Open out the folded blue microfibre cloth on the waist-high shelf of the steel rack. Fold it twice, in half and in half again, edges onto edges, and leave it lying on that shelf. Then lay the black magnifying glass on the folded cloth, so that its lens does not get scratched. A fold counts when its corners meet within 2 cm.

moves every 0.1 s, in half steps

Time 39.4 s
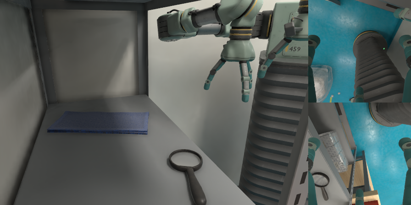C520 R562550407500600500590500456142t500418647i571541647m429541647e517505459 L592534381500600500410500544142t500582647i571459647m429459647e660475363

R504498502t500501500i499500500m501500500 L504498502
Rt500509500i492496500m508496500 L525498495
Rt500512500i490494500m510494500 L555498484
R503496500t500511500i491494500m509494500 L589496471
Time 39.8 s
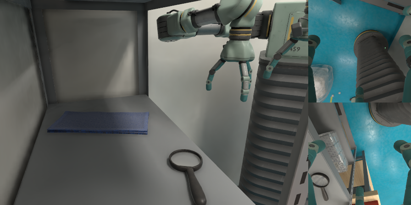C520 R562550408500600500590500455127t500428647i562536647m438536647e517505459 L597534379500600500410500544142t500582647i571459647m429459647e664475362

Rt500508499i491495499m509495499 L612496465
Rt500506500i491495500m509495500 L622498461
Rt500505500i491495500m509495500 L625498461
Rt500506500i490494500m510494500 L625498461
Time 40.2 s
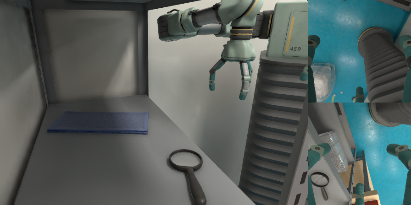C520 R562550407500600500590500456105t500437647i551530647m449530647e517505459 L618534372499600500410499544142t500582647i571459647m429459647e684474355

Rt500507500i490494500m510494500 L623498463
Rt500508500i490494500m510494500 L616498463
Rt500508500i496498500m504498500 L602498468
Rt500508500i496498500m504498500 L574498479
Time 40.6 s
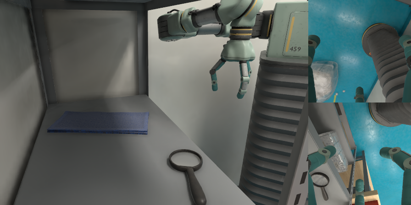C520 R562550407500600500590500456084t500446647i542524647m458524647e517505459 L638534365499600500410499544142t500582647i571459647m429459647e706475354

Rt500508500i496498500m504498500 L539498490
Rt500508500 L514498498
Rt500503500i493496499m507496499
Rt500510498i484491496m516491496
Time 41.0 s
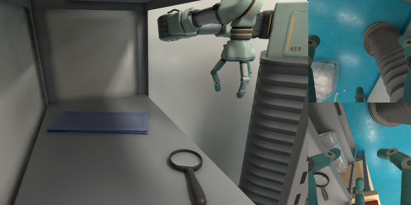C520 R562550407500600500590500456070t500454647i536521646m464521646e517505459 L641534364500600500410500544142t500582647i571459647m429459647e711475354

Rt500504499i496498499m504498499
Rt500500501i505503501m495503501
Rt500497501
R505494503 L503496503
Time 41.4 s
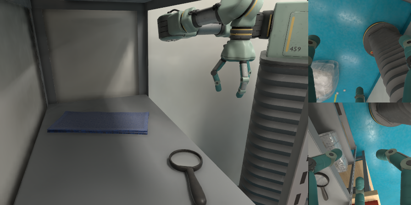C520 R562550407500600500590500456069t500456647i536521647m464521647e517505459 L641534364500600500410500544142t500582647i571459647m429459647e711475354

L503496503
L503496503
R503498503
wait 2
R518498508505500490500
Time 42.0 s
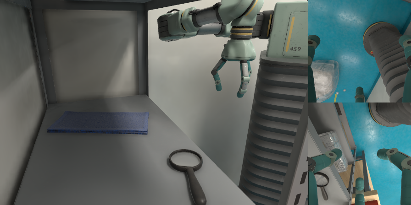C520 R563549408500600500590500456071t500456647i537522647m462522647e517505459 L641533365500600500410500544142t500582647i571459647m429459647e711475354

R534498515510498481500
R552496524517496467500
R562492529520494459500
R570488535522492449500
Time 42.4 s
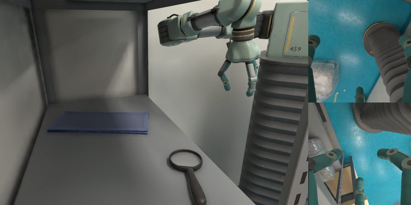C520 R572549412520597511589486457071t500456647i538522647m462522647e517509458 L641533365500600500410500544142t500582647i571459647m429459647e711475354

R574484537524490445500
R571478539524488442500
R565474539523486441500
R555472537523486441500
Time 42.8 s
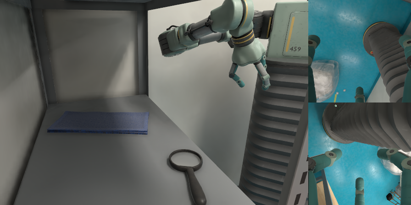C520 R585545419551581527583461460071t500456647i538522647m462522647e518519458 L641533365500600500410500544142t500582647i571459647m429459647e711475354

R550468536522486439500
R541464533520486441500
R534458534519486439500
R525454532519488439500
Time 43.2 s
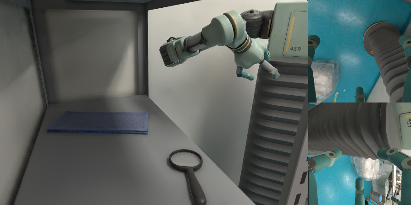C520 R593538426574553541567438460071t500456647i538522647m462522647e520529460 L641533365500600500410500544142t500582647i571459647m429459647e711475354

R516452531518488438500
R508450528516488439500
R498448525515488437500
R488444523515488437500
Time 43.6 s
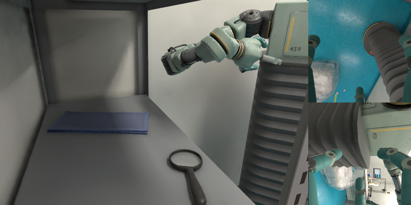C520 R594528430584517551542420457071t500456647i538522647m462522647e522537464 L641533365500600500410500544142t500582647i571459647m429459647e711475354

R480442523515488434500
R470442520513486436500
R462444520512486437500
R452448518509484440500e525546502
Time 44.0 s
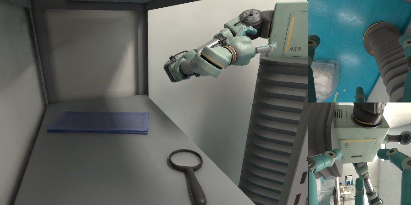C520 R587517434579480558513413452071t500456647i538522647m462522647e525545466 L641533365500600500410500544142t500582647i571459647m429459647e711475354

R445450518506482439500
R436460518505480438500
R428470517502478438500
R419480517498476439500
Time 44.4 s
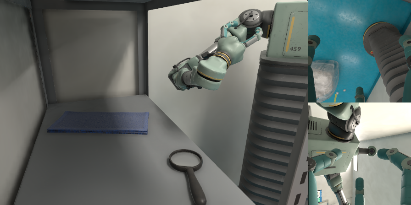C520 R574509437558452565485415450071t500456647i538522647m462522647e530553467 L641533365500600500410500544142t500582647i571459647m429459647e711475354

R412488515493474440500
R408496513490472443500e574570466
R404504508487472442500e592578453
R402512505482472445500e607574440
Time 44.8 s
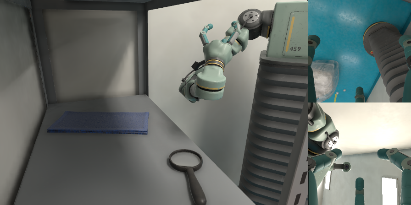C520 R556509439527440576463421451071t500456647i538522647m462522647e541565462 L641533365500600500410500544142t500582647i571459647m429459647e711475354

R402520502477472446500e605558431
R401526498474472448500e596536425
R400532494471472448500e582516424
R399538489469472448500e570500422
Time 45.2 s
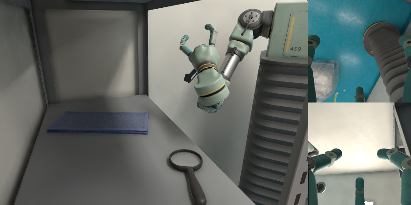C520 R537515438495450586446429455071t500456647i538522647m462522647e558573451 L641533365500600500410500544142t500582647i571459647m429459647e711475354

R399542484467472449500e555486423
R401546480465474451500e546474424
R405548476464476452500e534464426
R407550472463478450500e524454427
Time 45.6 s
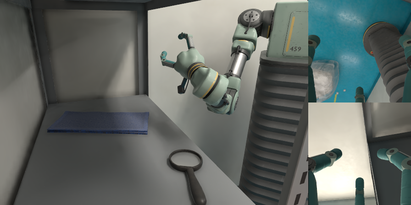C520 R518525434470474592431439460071t500456647i538522647m462522647e567569438 L641533365500600500410500544142t500582647i571459647m429459647e711475354

R412552468461480449500e515448429
R415550465461480449500e508442433
R419550467461482449500e502436438
R422550467463482448500e496432443
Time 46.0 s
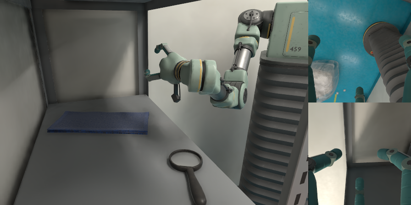C520 R502536428457508590418455465071t500456647i538522647m462522647e569560427 L641533364500600500410500544142t500582647i571459647m429459647e711475354

R426552469462482446500e485430452
R433550474463484448500e475432461
R438548477464484449500e468432469
R443546480464484449500
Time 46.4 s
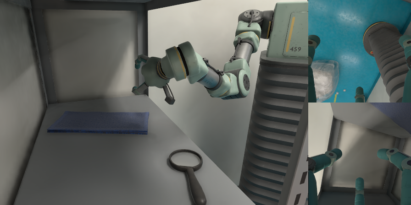C520 R490547422457541580410476464071t500456647i538522647m462522647e566549419 L641533365500600500410500544142t500582647i571459647m429459647e711475354

R446546483464484449500
R450546488461482449500
R452548491461482449500
R457546492459480449500
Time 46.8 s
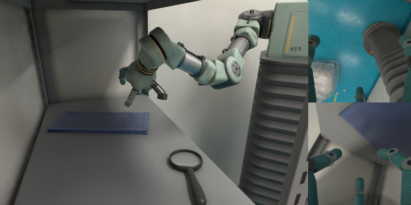C520 R481557419468570563409496458071t500456647i538522647m462522647e557539419 L641533365500600500410500544142t500582647i571459647m429459647e711475354

R461544494458478451500
R465542496455478457500
R468540496455478460500
R470538496453476464500
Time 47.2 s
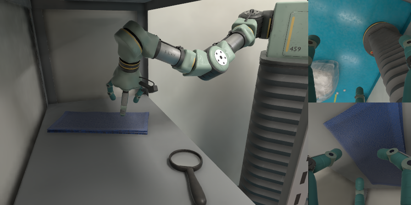C520 R475566417484591538417508445071t500456647i538522647m462522647e547532423 L641533365500600500410500544142t500582647i571459647m429459647e711475354

R472538498451476468500
R475534498454478474500
R479528497458480478500
R485520497464484486500
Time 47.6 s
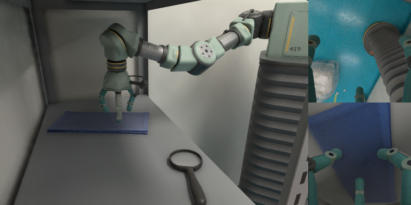C520 R470573415497599510426504433071t500456647i538522647m462522647e538529430 L641533365500600500410500544142t500582647i571459647m429459647e711475354

R490512498471488491500
R496504501483494496500
hold
hold
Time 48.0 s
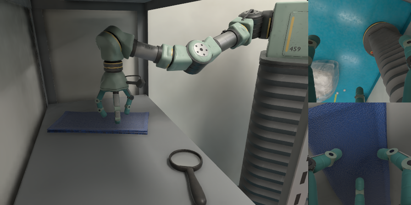C520 R469574414500600500429500430071t500456647i538522647m462522647e536528433 L641533365500600500410500544142t500582647i571459647m429459647e711475354

hold
R505496503
R505500503
R502512506
R501526510
R501530510
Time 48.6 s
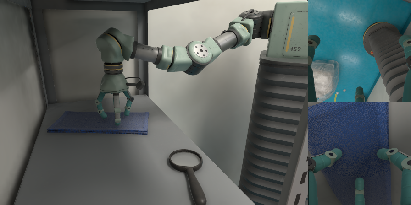C520 R468576414500600500429500430071t500456647i538522647m462522647e536530433 L641533365500600500410500544142t500582647i571459647m429459647e711475354

R502526506
R503520503
R504518505
R505518503
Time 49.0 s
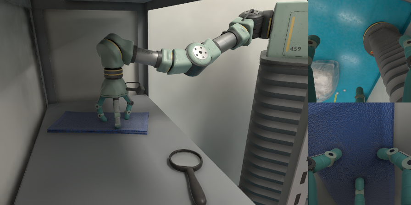C520 R468580415499600500429499430071t500456646i538522646m463522646e535531434 L641533365500600500410500544142t500582647i571459647m429459647e711475354

Rm499500500
hold
Ri501500501
Rt500499501m499500501
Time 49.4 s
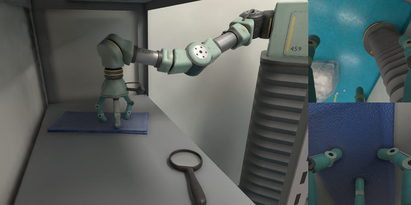C520 R468580415499600499429499430071t500456646i538522646m462522646e535531434 L642533365500600500410500544142t500582647i571459647m429459647e711475354

hold
R503520503502498499500
R503524503503498497500m498500501
hold
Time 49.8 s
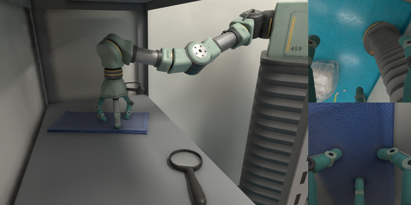C520 R468580415500600500429500430071t500456647i538522646m462521646e535530435 L642533365500600500410500544142t500582647i571459647m429459647e711475354

R504524505
hold
Ri501501502m498501501
hold
R505522503
R511510501500496497500
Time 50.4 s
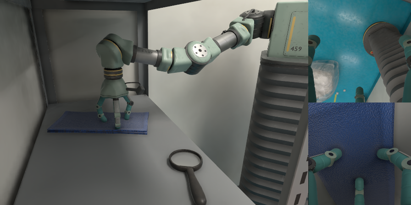C520 R468580415500600500429500429071t500456647i537522646m462522646e534530435 L642533365500600500410500544142t500582647i571459647m429459647e711475354

R526498496502492499500
R552498487502480499500i502500501
R579498475502470499500i503499501
R590498473502466499500i504499501
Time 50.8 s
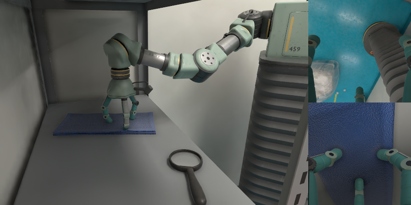C520 R476579412500600500438500421072t500456647i537523647m460522647e541535430 L640533365500600500410500544142t500582647i571459647m429459647e711475354

R584498475502470499500m501501501
R558500485502480499500t500498500i504500500m501501500
Rm501501500
Rm501500500
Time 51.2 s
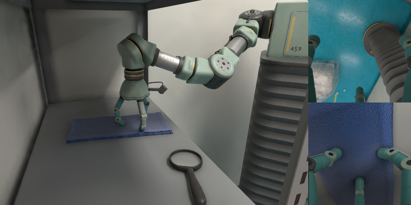C520 R485579409500600501448501415073t500455647i538522647m461522647e551539423 L642533364500600500410500544142t500582647i571459647m429459647e711475354

Rm501500500
Ri502500500
R504494502t500504500i497498500m504498500
R506470500500498500500t500512500i489494500m511494500
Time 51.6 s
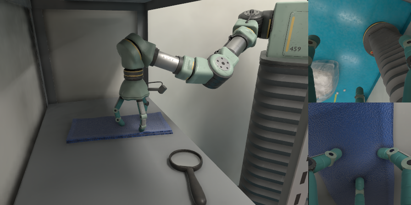C520 R485579409501600501448501415069t500457647i538521647m464521647e551539423 L641533365500600500410500544142t500582647i571459647m429459647e711475354

R506448498500494500500t500512500m511494500e503450473
R511444491500482500500t500512499i489494499m510494499e510446468
R517460483502470499500t500510497i487493496m512493496e513456473
R524480479504462499500t500503500i496499500m503498500
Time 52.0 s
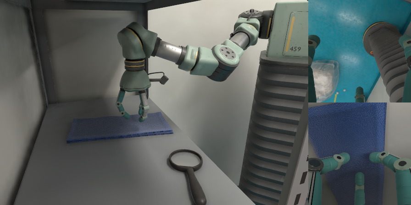C520 R487571407501600501459501409037t500473645i523513645m478513645e553531418 L641533365500600500410500544142t500582647i571459647m429459647e711475354

R523488478504460499500t500506499i492496498m507495498
R525494476503460500500t500512496i486492494m514491494
R523494478503460500500t500498501i502501501m497501501
R523494478503460500500t500494502
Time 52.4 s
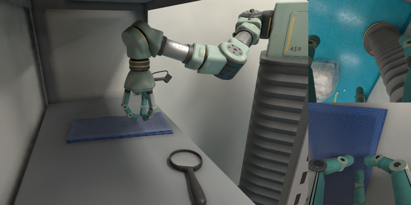C520 R491571402500600503483503402027t500477645i518510644m482510644e557529414 L641533365500600500410500544142t500582647i571459647m429459647e711475354

R523494478503460500500m490506504
R522494476502460499500
R523496478502460499500
R521494479502464499500
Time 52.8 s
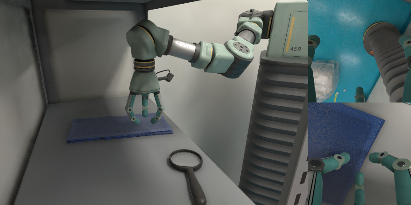C520 R494570398500600505508505400040t500472647i524514647m475514647e561527412 L641533365500600500410500544142t500582647i571459647m429459647e711475354

R520496483503468500500
R512496490503480500500
hold
hold
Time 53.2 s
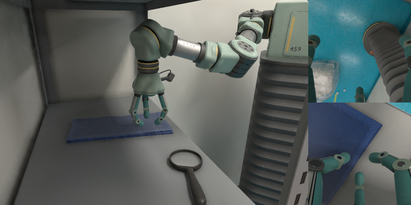C520 R496570396500600506519506402040t500472647i524514647m475514647e563526410 L641533365500600500410500544142t500582647i571459647m429459647e711475354

hold
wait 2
R501516504
R501536507
R502546509
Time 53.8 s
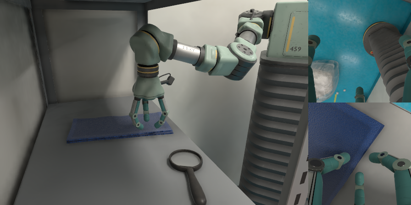C520 R496574396500600506519506402040t500472647i524514647m475514647e563528411 L641533365500600500410500544142t500582647i571459647m429459647e711475354

R502540506
R503524503
hold
hold
